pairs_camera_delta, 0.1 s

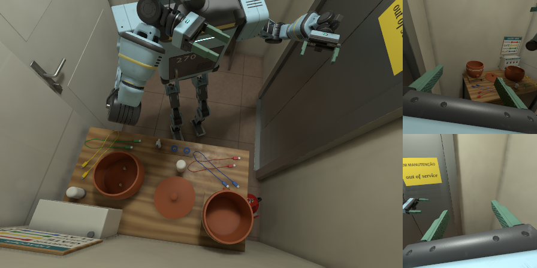R 51 -243 563, 89 45 1, -37 75 -55, 89. L 478 -316 831, -40 86 -30, -91 -33 27, 110. Base. Camera 1103, 7 -37 -93

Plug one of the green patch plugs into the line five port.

R: position x=-38 y=+19 z=-3 rotation rx=+1.8 ry=+0.6 rz=+5.3 grip=-19 | L: position x=+0 y=+0 z=+0 | base forward=+0 left=+0 turn_left=+0.0
